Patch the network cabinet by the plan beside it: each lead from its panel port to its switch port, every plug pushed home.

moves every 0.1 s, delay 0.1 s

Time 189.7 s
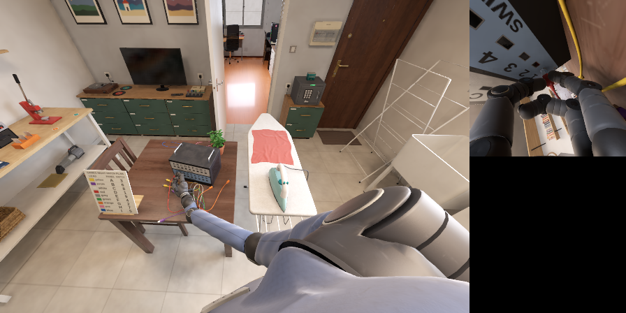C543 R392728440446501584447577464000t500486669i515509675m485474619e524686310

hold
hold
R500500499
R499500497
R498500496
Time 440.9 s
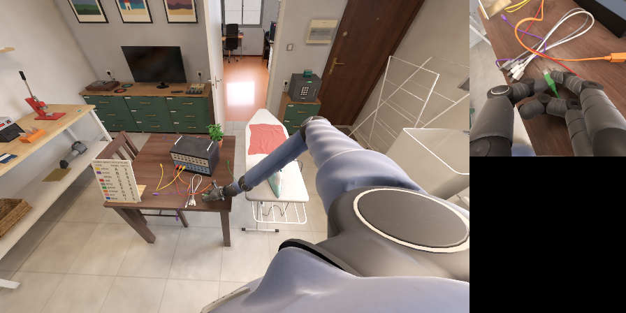C543 R449736406432569523559534574000t500489666i515513677m485475619e582595394

R473461501485507501500t500508495e493476509
R466465501489515502500t500507495e486489507
R462470500494521502500t500506495
R459475501496524501500
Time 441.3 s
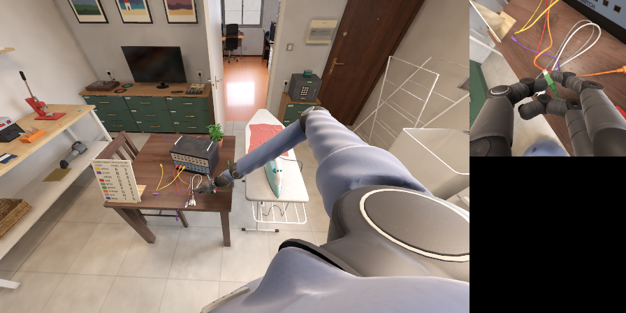C543 R436722407434571524570546554000t500488666i515513676m485475619e577590398

R457479502497526502500
R459484505497528503500
R462489506497529503500
R464494508497530504500
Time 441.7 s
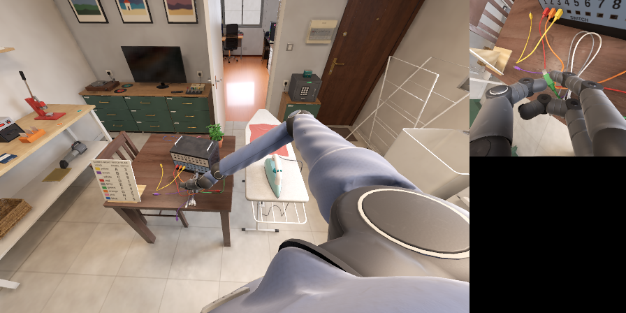C543 R420716410445571544583551521000t500487666i515512676m485475619e562596398

R465497510497531505500
R469501511497531505500
R471503514498531505500
R476507518499531506500
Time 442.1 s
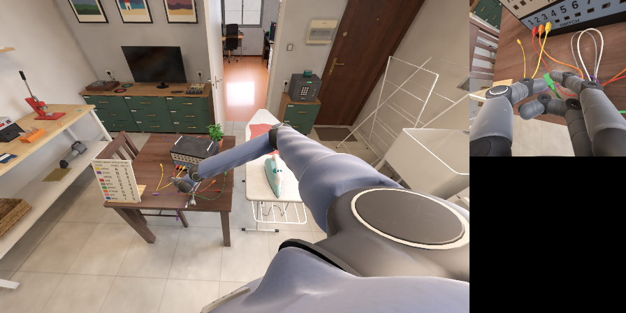C543 R407716416463570561580558482000t500487666i515512676m485475619e545612393

R482511521499531508500
R490514525499531509500
R496516527500530511500
R501514526502525514500
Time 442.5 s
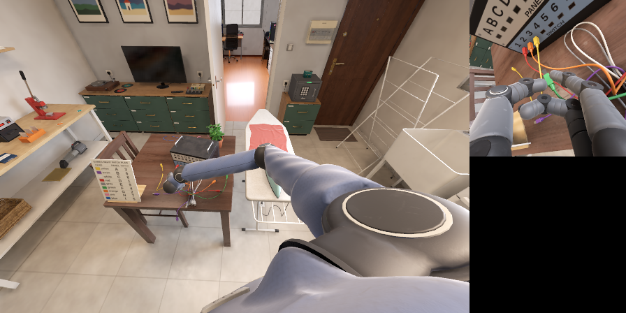C543 R402722427483569570556566449000t500488666i515512676m485475619e533630383

R504512523504519518500
R505507519506510522500
R507505514508504525500
R509503513509501527500
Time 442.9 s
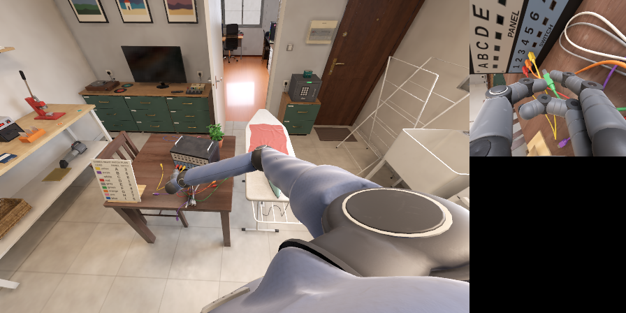C543 R403726436477558578523581446000t500487666i515512676m485475619e533625386

R509503512509500527500
R508503512509499527500
R507503510509499527500
R507503510509500527500e484518488
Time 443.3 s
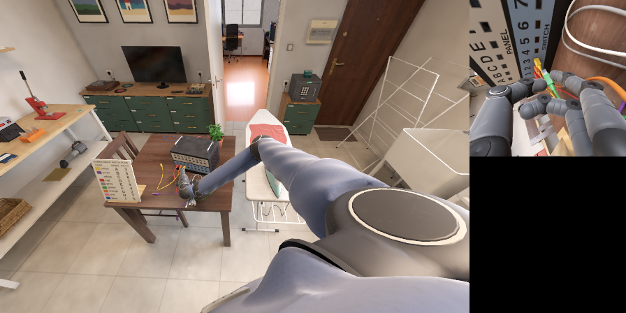C543 R406727441459537583489589455000t500487666i515512676m485475619e529619389

R507503516508500525500
R507505521508500522500e490536476
R505503519507500516500e494533477
R504503509505500509500e498527481
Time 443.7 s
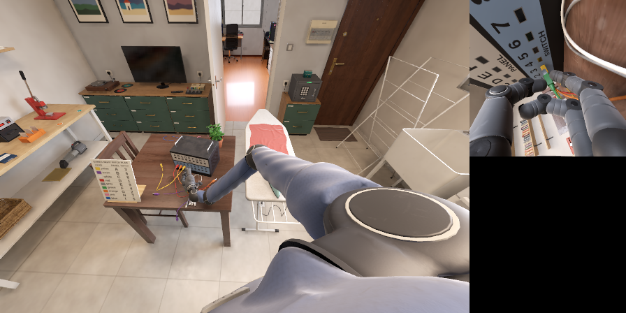C543 R408729449451516586462585463000t500487666i515512676m485475619e525631382

R503500504503500505500
R502500502
hold
hold
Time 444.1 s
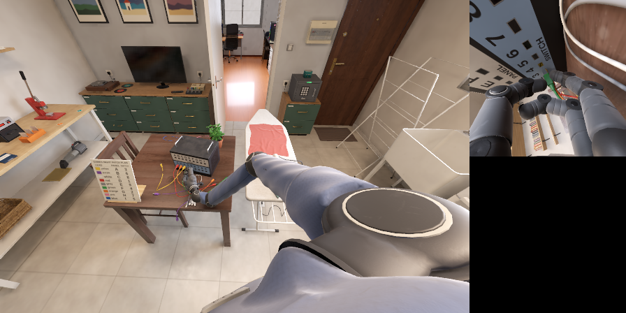C543 R408729451451512586459584464000t500487666i515512676m485475619e525634379

hold
hold
hold
hold
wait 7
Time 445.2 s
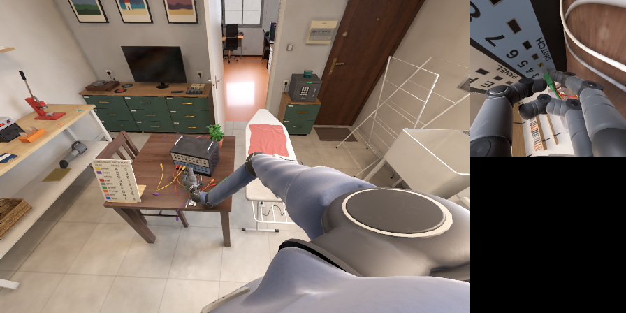C543 R408729451451512586459584465000t500487666i515512676m485475619e525634379

hold
hold
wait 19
R501498501502500503500
R501498504502500505500
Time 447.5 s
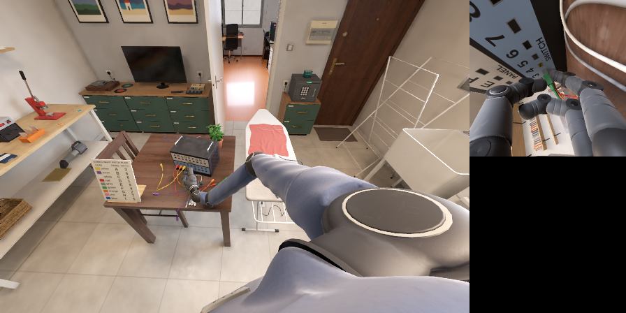C543 R408729451451512586458584465000t500487666i515512676m485475619e525635379

R502499505502501505500
R501498504503501504500
R501499502502500503500
R501498501501500502500
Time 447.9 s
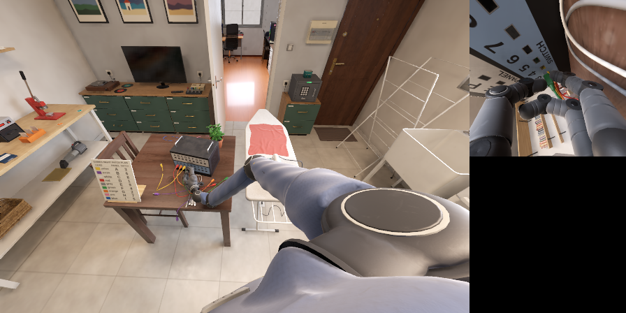C543 R409729453451506587453582467000t500487666i515512676m485475619e523638376

R501498500501500501500
hold
hold
R500498500500500498500
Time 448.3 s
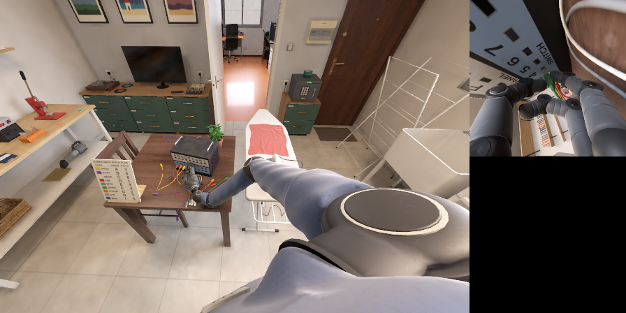C543 R409729454450505587452581467000t500487666i515512676m485475619e523638376

R500498501499500496500
R501497501498500495500
R501497501498500496500
R500497500499499497500
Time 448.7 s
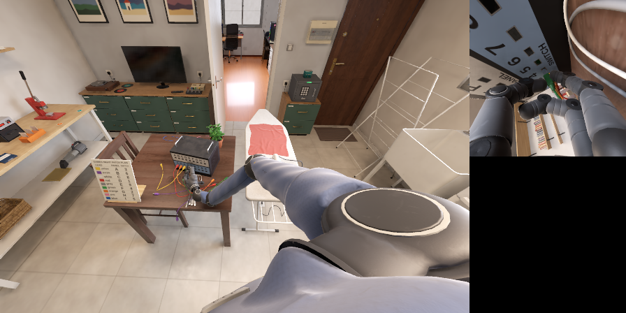C543 R410729454451510587456583466000t500487666i515512676m485475619e526635379

R499498500
R499498500500500500500
R500497499
R502498499
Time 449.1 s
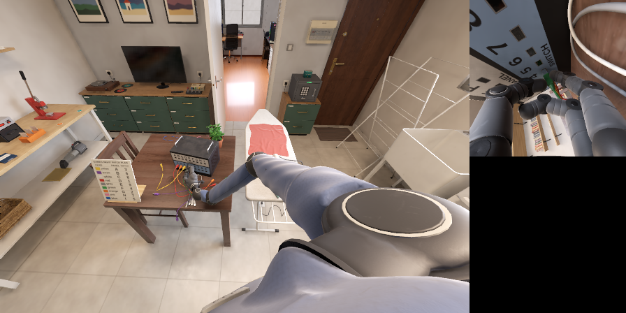C543 R409729455451511586458584465000t500487666i515512676m485475619e526634379

hold
hold
R499499500
hold
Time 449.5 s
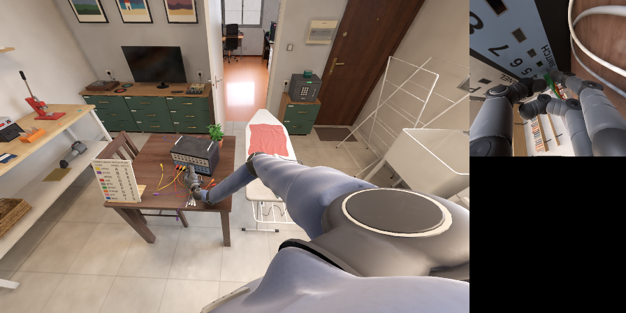C543 R410729455451511586458583465000t500487666i515512676m485475619e526634379

R498498500
R499497500499500498500
R501497499499500497500
R502497499500499499500
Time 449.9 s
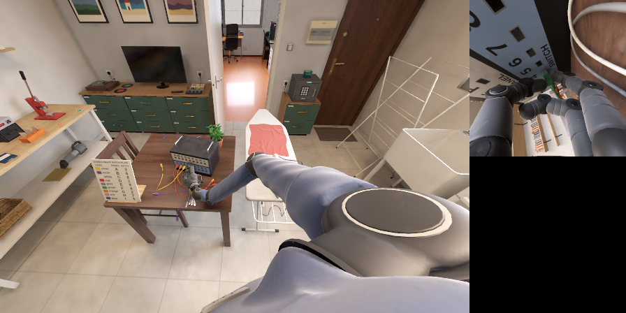C543 R410729455451513586459584464000t500488665i515512676m485475619e527633380

R502498500501499502500
R501499500502500504500
R500499500502501504500
R499498500501500501500
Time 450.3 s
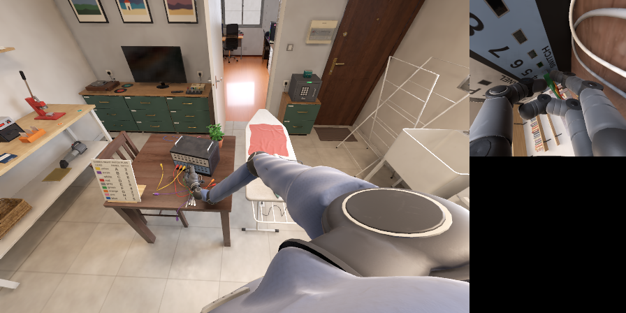C543 R410729455451511586457583465000t500488665i515512676m485475619e526635379

R500498500500500498500
R500498500
hold
hold
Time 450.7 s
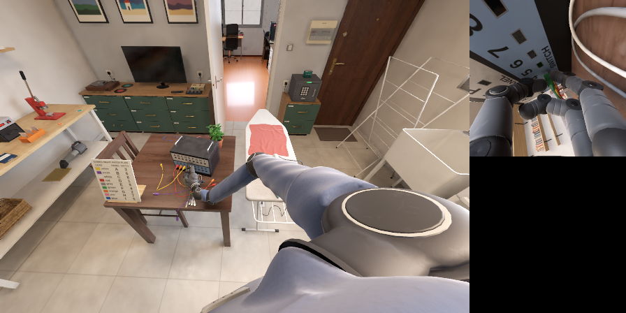C543 R410729456451511586457583465000t500488665i515512676m485475619e527635379

R499498501500500496500
R499497502499500494500e500491507
R500498502501500499500
R501499502503500505500
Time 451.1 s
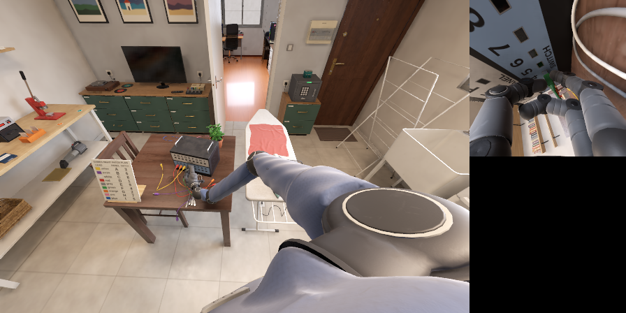C543 R410729456451514586461585464000t500488665i515513676m485475619e526633381

R500499502502500500500
R499497503500500494500
R500497503500500498500
R501498501501500505500
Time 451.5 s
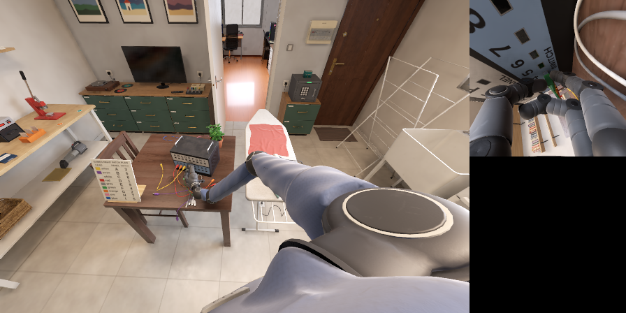C543 R410729457451513586462586466000t500488665i515513676m485475619e526633381

R500498502501500503500
R499498502501500499500
R500498502500500498500
hold
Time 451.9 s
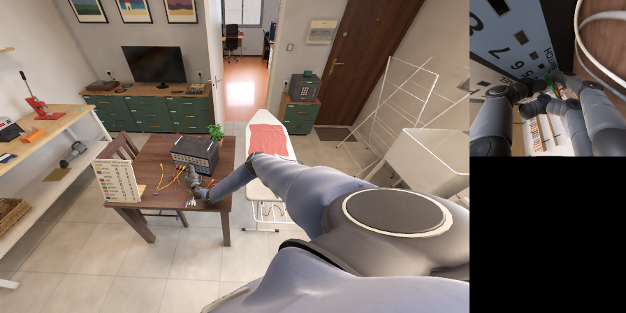C543 R410729457451511586460585466000t500488665i515513676m485475619e526634380

hold
hold
Rt500485502i500509499
Rt500483505
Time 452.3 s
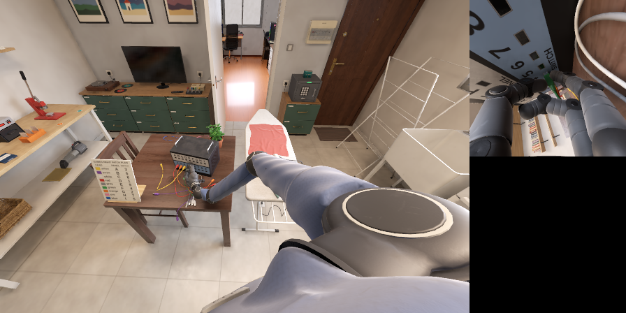C543 R410729457451512586460585466000t500488665i515513676m485475619e526633380

Rt500484504i500509499
Rt500483503i500510502
R500496501t500485501i500504502
Rt500487500i500501502
